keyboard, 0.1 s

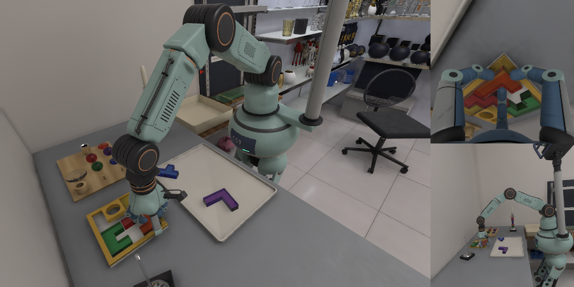R -185 522 358, -4 100 2, -50 -1 -87, 31, tips 0 -23 132, 20 11 132, -21 12 133. Base. Camera 542, -1 57 82, 100 2 0

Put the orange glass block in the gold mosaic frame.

> z4 thumb 0 -3 0 index 2 1 0 middle -3 1 0
